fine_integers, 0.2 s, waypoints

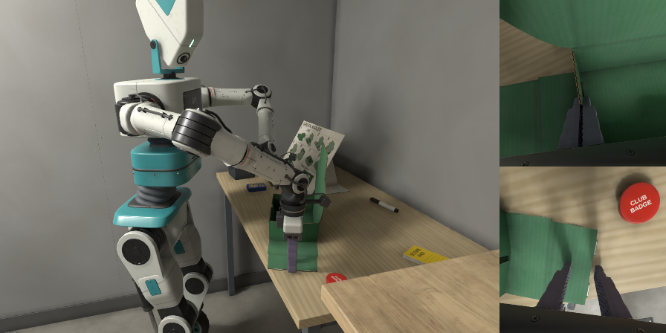R 481 -263 799, 0 8 -100, -1 -100 -8, 41. L 495 116 800, 46 -1 -89, -1 -100 0, 2. Base. Camera 474 -1093 1342, -13 95 -29, 99 13 -2
48095,-26308,79853,-30583,105,-36,4065,49456,11565,80015,30488,-148,7416,224,0,0,0

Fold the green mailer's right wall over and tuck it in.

48279,-25938,79253,-30588,101,-10,4065,49650,11584,78526,30502,-146,7572,35,3,4,1
